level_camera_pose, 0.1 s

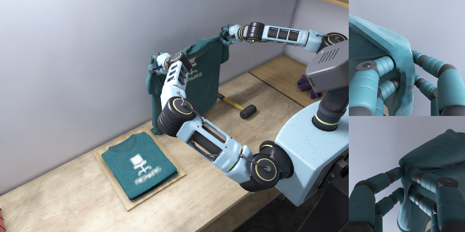R 217 667 1230, -49 46 74, 25 89 -38, 0, tips 18 -10 129, 19 6 127, -19 6 128, -19 -9 130. L -112 667 1009, -50 46 74, -26 -89 38, 0, tips 19 9 129, 19 -6 129, -19 -7 129, -19 9 130. Base. Camera 2049, -3 71 71, 100 5 0
R554667558451546574525589462000t500500500i500500500m500500500r500500500 L472667502450546574474411538000t500500500i500500500m500500500r500500500 B500500500

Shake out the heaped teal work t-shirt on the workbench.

R560674549454555570530584454000t501520490i500475484m500475483r500529481 L478674494453554570469416545000t500480489i500529480m500529480r500468479
